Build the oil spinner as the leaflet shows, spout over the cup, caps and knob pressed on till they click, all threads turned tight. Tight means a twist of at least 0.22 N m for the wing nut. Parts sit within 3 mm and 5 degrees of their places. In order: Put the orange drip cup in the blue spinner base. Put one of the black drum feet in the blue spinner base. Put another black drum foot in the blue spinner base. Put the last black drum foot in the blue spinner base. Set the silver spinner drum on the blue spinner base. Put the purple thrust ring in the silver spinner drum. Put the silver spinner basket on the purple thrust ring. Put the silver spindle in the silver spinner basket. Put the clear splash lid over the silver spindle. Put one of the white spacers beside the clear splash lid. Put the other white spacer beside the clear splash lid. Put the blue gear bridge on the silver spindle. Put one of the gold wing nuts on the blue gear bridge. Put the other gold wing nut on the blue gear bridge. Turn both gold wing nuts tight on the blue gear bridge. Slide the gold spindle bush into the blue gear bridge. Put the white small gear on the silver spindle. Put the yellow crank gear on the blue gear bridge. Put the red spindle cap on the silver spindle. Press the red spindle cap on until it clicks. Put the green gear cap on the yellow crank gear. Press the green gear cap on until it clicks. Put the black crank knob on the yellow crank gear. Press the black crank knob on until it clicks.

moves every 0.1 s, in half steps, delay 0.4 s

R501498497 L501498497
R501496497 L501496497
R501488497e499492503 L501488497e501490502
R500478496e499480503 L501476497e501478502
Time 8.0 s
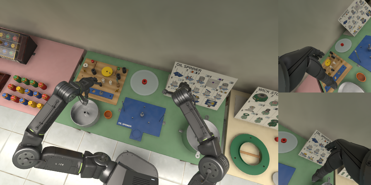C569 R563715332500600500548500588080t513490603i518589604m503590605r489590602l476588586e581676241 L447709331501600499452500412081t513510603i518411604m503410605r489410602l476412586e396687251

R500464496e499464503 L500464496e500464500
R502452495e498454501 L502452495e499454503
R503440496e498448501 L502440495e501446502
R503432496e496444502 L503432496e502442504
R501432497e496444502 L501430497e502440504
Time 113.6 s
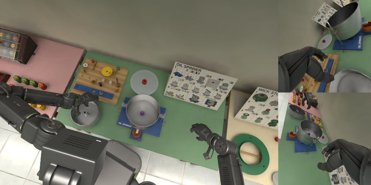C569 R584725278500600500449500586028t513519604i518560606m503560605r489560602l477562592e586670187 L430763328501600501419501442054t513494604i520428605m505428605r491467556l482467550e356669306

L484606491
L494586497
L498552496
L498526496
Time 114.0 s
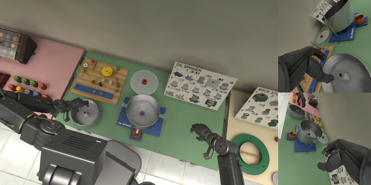C569 R584725277500600500449500586028t513519604i518560606m503560605r489560602l477562592e586670187 L418773323501600500419501442054t513494604i520428605m505428605r491467556l482467550e355668303

hold
hold
hold
hold
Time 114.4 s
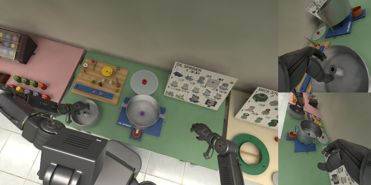C569 R584725278500600500449500586028t513519604i518560606m503560605r489560602l477562592e586670187 L417786322500600500419500442054t513494604i520428605m505428605r491467556l482467550e359679309

hold
hold
L501498497
hold
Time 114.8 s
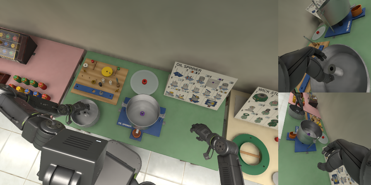C569 R584725278500600500449500586028t513519604i518560606m503560605r489560602l477562592e586670187 L417787322500600500419500442054t513494604i520428605m505428605r491467556l482467550e359679309

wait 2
L499524498500498500500t500497500i500502500m500503500
L495546496t500494500i500505500m500505500e520534521
L495560496m500505500
L496558497t500495500i500505500m500505500
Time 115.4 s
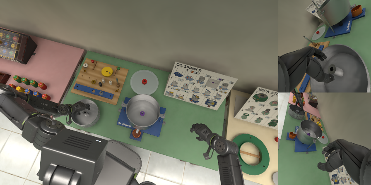C569 R584725278500600500449500586028t513519604i518560606m503560605r489560602l477562592e586670187 L417787322500600500419500442054t513494604i520428605m505428605r491467556l482467550e359679309

L497548499t500496500i500505500m500505500
L498534496t500496500i500505500m500505500
Lt500496500i500505500m500505500
L499508498t500496500i500505500m500505500
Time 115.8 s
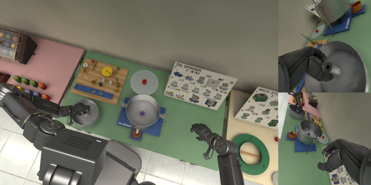C569 R584725278500600500449500586028t513519604i518560606m503560605r489560602l477562592e586670187 L416794322500600500419500441043t513489604i520433605m505433605r491467556l482467550e362685312

Lt500496500i500505500m500505500
Lt500496500i500505500m500505500
Lt500496500i500501500m500505500
Lt500496500m500505500
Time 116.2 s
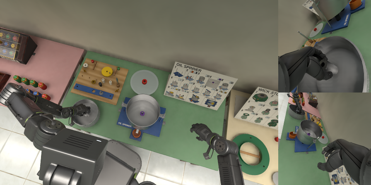C569 R584725278500600500449500586028t513519604i518560606m503560605r489560602l477562592e586670187 L416799322500600500419500441033t513484604i520439605m505439605r491467556l482467550e364688313

Lt500495499i499504499m500502499
Lt501485496i499510498m500506497r500500498l501500499
Lt501481495i499512497m500509496l501500498
Lt501482495r500500497
L496500497t501481495i498511497m499510497l501500498
Lt502481494m499510496r500500498l501500498
Lt502480494r500500498
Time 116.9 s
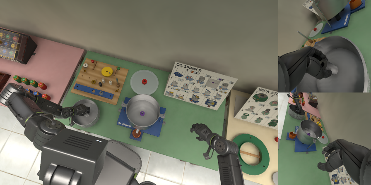C569 R584725278500600500449500586028t513519604i518560606m503560605r489560602l477562592e586670187 L416799322500600500419500441024t513480604i520442605m505443605r491467555l482467549e364688313

Li498511497m500511496r500500498l500500498
Lt502478493i498512497r500500498l500500498
Lt503476492i498513496m500513495r500500498
Lt503475491r500500498l500499498
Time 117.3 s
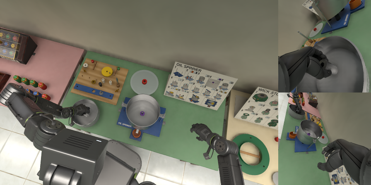C569 R584725278500600500449500586028t513519604i518560606m503560605r489560602l477562592e586670187 L416799322500600500419500441023t513479604i520444605m505444605r492467552l483467546e364688313

L499488498i498513496r500499498
L499466498t503474491
L500432500r500499499l500499499
L499398498t502475491r500499499
L504370503
L511356503
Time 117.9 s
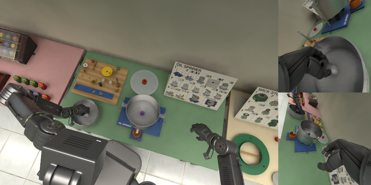C569 R584725278500600500449500586028t513519604i518560606m503560605r489560602l477562592e586670187 L416798321500600500419500441023t513479604i520444605m505444605r492466549l482466543e364687313

L530360518
L558376535
L582402551500502500500
L604430564
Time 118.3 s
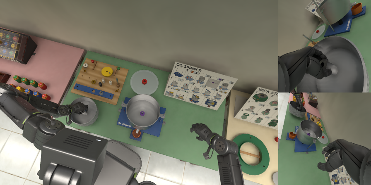C569 R583725278500600500449500586028t513519604i518560606m503560605r489560602l477562592e586670187 L416786322500600500419499441023t514479604i520444605m505444605r492466548l482465543e358678309

L615450569
L620460573
L622464572
L622464572e564570570
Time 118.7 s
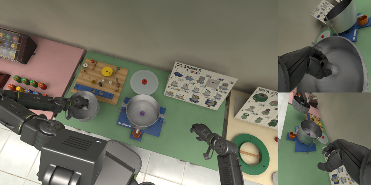C569 R584725277500600500449500586028t513519604i518560606m503560605r489560602l477562592e586670187 L425764328500600500419500441022t514479604i520444605m505444605r492465548l482465543e355668305

L623464574
L624464576
L624464576t501475491m500513494r500499499
L624464576
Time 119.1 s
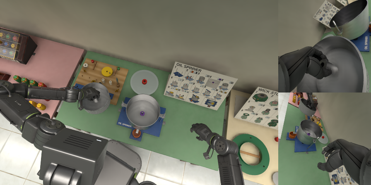C569 R584725278500600500449500586028t513519604i518560606m503560605r489560602l477562592e586670187 L442759338499600500419499441022t514479604i520444605m505444605r492465548l482465543e360676312

L622464577
L622462577
L623462574
L624462571e625510553
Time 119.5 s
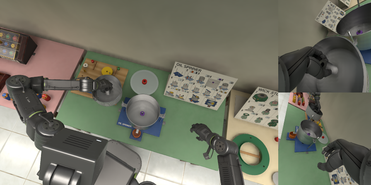C569 R584725278500600500449500586028t513519604i518560606m503560605r489560602l477562592e586670187 L464753352499600499419499442022t514479604i520444605m505444605r492465547l482465543e377688326

L627456561
L629450543
L622440511504500498500
L610432472
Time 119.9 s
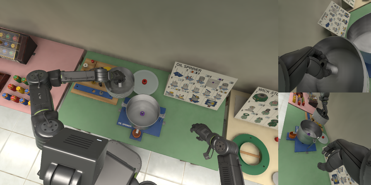C569 R584725278500600500449500586028t513519604i518560606m503560605r489560602l477562592e586670187 L484748364499600499419499442022t513479604i520444605m505444605r492465547l482465543e395693335

L588428431
L563428399e549484510
L538432379e532484508
L521436368e524472510
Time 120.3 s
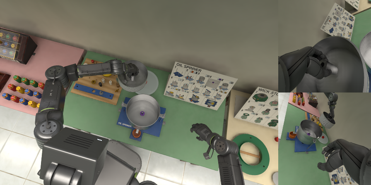C569 R584725278500600500449500586028t513519604i518560606m503560605r489560602l477562592e586670187 L505741370500600499419499442022t513479604i520444605m505444605r492465547l482465543e414692340

L513444361499502498500e527454512
L509456358e535432515
L506480362t500475491r500499500e542428514
L504514370e550436509
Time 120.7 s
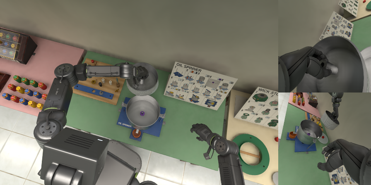C569 R584725277500600500449500586028t513519604i518560606m503560605r489560602l477562592e586670186 L515730355500600500419500442022t513479604i520444605m505444605r492465547l482465543e420689341

L501556394e551468502
L499596423e541510496
L497624454498502501500
L496638477
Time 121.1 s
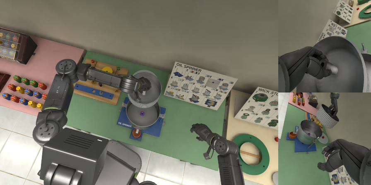C569 R584725278500600500449500586028t513519604i518560606m503560605r489560602l477562592e586670187 L517724333501600501418501443022t513479604i520444605m505444605r492464547l482465543e426679343

L496644489
L495642496
L495628496
L496604497
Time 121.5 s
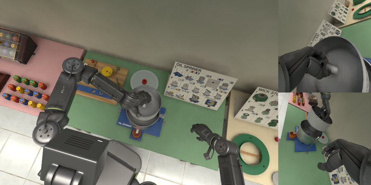C569 R584725277500600500449500586028t513519604i518560606m503560605r489560602l477562592e586670187 L518739321500600500418500443022t512479604i520444605m505444605r492464547l482465543e432684342

L496572497
L495540498
hold
hold
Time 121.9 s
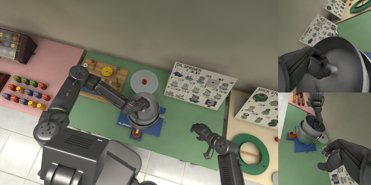C569 R584725278500600500449500586028t513519604i518560606m503560605r489560602l477562592e586670187 L518761320500600500418500443022t512479604i520444605m505444605r492464547l482465543e432696338

hold
hold
hold
hold
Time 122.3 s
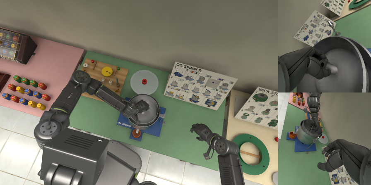C569 R584725278500600500449500586028t513519604i518560606m503560605r489560602l477562592e586670187 L517768320500600500418500443022t512479604i520444605m505444605r492464547l482465543e432700337

L498496501
Lt503475491
L498494501
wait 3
L495504496499498498500
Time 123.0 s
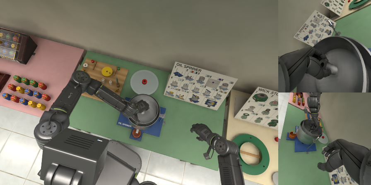C569 R584725278500600500449500586028t513519604i518560606m503560605r489560602l477562592e586670187 L517768321500600500418500443022t513479604i520444605m505444605r492464547l482465543e432700337

L495512496499496498500
L495518496
L498520496
L498524496
L496528497
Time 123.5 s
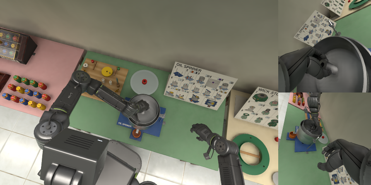C569 R584725278500600500449500586028t513519604i518560606m503560605r489560602l477562592e586670187 L518768321500600500418500443022t513479604i520444605m505444605r492464547l482465543e432700337

L496526497
L496522500
L497512499
hold
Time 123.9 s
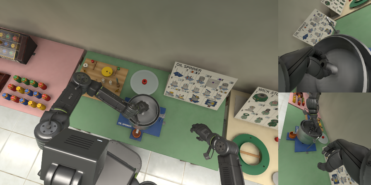C569 R584725278500600500449500586028t513519604i518560606m503560605r489560602l477562592e586670187 L518772320500600499419500442022t513479604i520444605m505444605r492464547l482465543e432703335

hold
hold
L497498499t501480494i499510497m500510496
L497496499t500493499i500503499m500504499
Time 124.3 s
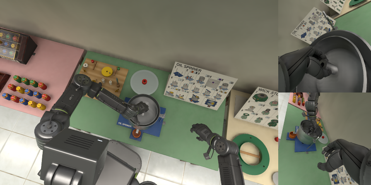C569 R584725278500600500449500586028t513519604i518560606m503560605r489560602l477562592e586670187 L517776320500600499419500442022t513479604i520444605m505444605r492464547l482465543e432705335

Lt500501500i500499500m500499500
L497492499t500501500i499498500m500499500
L497476499t500501500i499498500m500498500e502484508
L496456500t500502500i500498500m500498500e501474513
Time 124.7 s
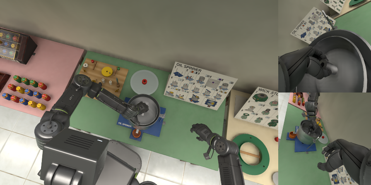C569 R584725278500600500449500586028t513519604i518560606m503560605r489560602l477562592e586670187 L517776320500600500419500442023t513479604i520444605m505444605r492464547l482465543e432705334

L494436501t500505500i500495500m500495500r500501501l500500501e496464518
L490422508500498500500t500507500i500492500m500492500r500500503e491458521
L478422523500496500500r500501503l500502504e476454522
L463428541t500503500r500503504l500501503e458450523
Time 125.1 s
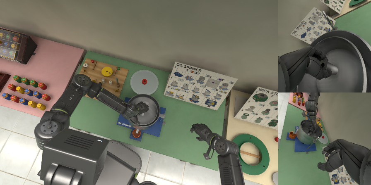C569 R584725278500600500449500586028t513519604i518560606m503560605r489560602l477562592e586670187 L517775320501600500419500442027t513482605i520442605m505442606r492464547l482465543e432704335

L446432564500494500500r500502505l501502505e436442524
L433432578500494500500r500500503
L427430588500492500500r500499503l501501503
L424430590501494502500r500500502
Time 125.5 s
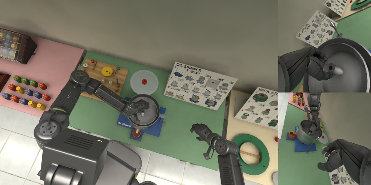C569 R584725277500600500449500586028t513519604i518560606m503560605r489560602l477562592e586670187 L516763322501600500420500441041t513488605i520434606m505434606r492465550l482466545e429696339

L424428590501494502500
L425428591501494502500
L425428591500492500500e417442491
L423428592500492500500e422444486
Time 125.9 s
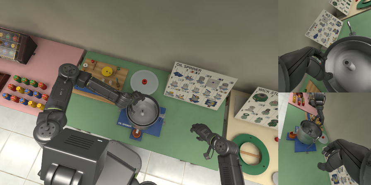C569 R584725278500600500449500586028t513519604i518560606m503560605r489560602l477562592e586670187 L506752334501600500422500438043t513488605i520433605m505433606r492466554l482468549e415687342

L425430589500492500500e430444484
L430434584e438454482
L442444568501496502500
L455458552501496502500
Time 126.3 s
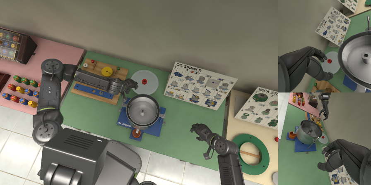C569 R584725278500600500449500586028t513519604i518560606m503560605r489560602l477562592e586670187 L495741349500600500424500435043t513488605i520433605m505433606r492466555l483468550e401677341

L472474531
L485486515500498500500
hold
hold
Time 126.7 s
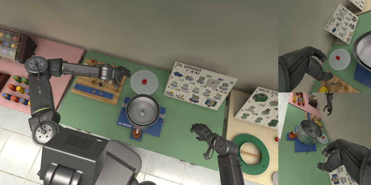C569 R584725278500600500449500586028t513519604i518560606m503560605r489560602l477562592e586670187 L485731362500600500426500433043t513488605i520433605m505433606r492466555l483468550e393671338

hold
hold
R497504499 L498506496
R497516499e502516504 L498516496e503518501
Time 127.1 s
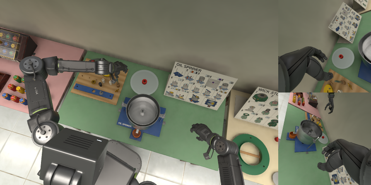C569 R584725278500600500449500586028t513519604i518560606m503560605r489560602l477562592e586670187 L482729365500600500427500432043t513488605i520433605m505433606r492466555l483468550e391670338

R499530498e501532502 L499530498e503532501
R499546498e501548502 L497546499e503548501
R499558498e501556502 L497558499e503558501
R497566499e502560504 L497568499e503564501
R497564499e502560504 L499566498e503562501
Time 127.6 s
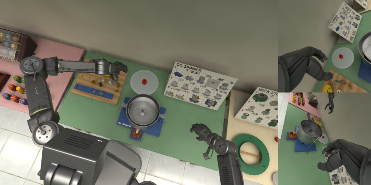C569 R584727278500600500449500586028t513519604i518560606m503560605r489560602l477562592e586672187 L482731365500600500427500432043t513488605i520433605m505433606r492466555l483468550e391672338

R496560497e501560502 L499560498e503560501
R498560496e501560502 L499560498e503560501
R498560496e501560502 L496558497e501560502
R499560498e502560504 L496560497e501560502
